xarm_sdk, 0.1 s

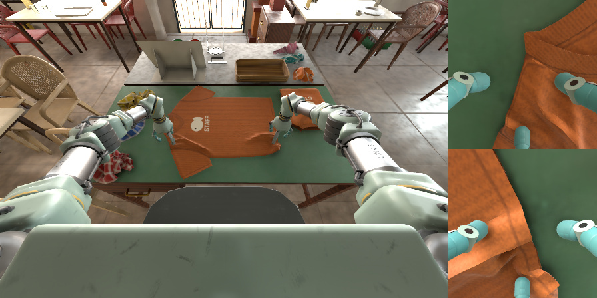R 610 -302 825, 0 -5 -100, -87 -50 2, 80, tips 0 -48 147, 41 24 146, -42 24 147. L 595 317 825, -2 5 -100, 97 -26 -3, 75, tips 0 45 146, 39 -23 147, -39 -23 147. Base. Head 0 58. Camera 97 0 1513, 53 0 -85, 0 -100 0
right.set_servo_cartesian([609.7, -302.4, 824.6, 178.6, -2.3, -60.1])
right.set_gripper_position(476)
right.move_thumb(0.0, -47.5, 146.7)
right.move_index(41.4, 23.8, 146.4)
right.move_middle(-41.6, 24.2, 146.7)
left.set_servo_cartesian([594.8, 316.7, 825.2, -178.2, -2.6, 74.9])
left.set_gripper_position(446)
left.move_thumb(0.0, 45.4, 146.5)
left.move_index(39.3, -22.5, 146.6)
left.move_middle(-39.2, -22.5, 146.6)
base.move(0.0, 0.0, 0.0)
head.move(0.0, 58.0)

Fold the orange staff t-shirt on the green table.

right.set_servo_cartesian([610.4, -302.6, 813.4, 178.7, -2.3, -60.1])
right.set_gripper_position(482)
right.move_index(41.8, 24.0, 146.5)
right.move_middle(-42.0, 24.5, 146.7)
left.set_servo_cartesian([594.9, 316.0, 814.1, -178.3, -2.6, 74.9])
left.set_gripper_position(449)
left.move_thumb(0.0, 45.6, 146.5)
left.move_index(39.7, -22.7, 146.7)
left.move_middle(-39.6, -22.7, 146.7)
base.move(0.1, 0.0, 0.0)
head.move(-0.2, 57.9)
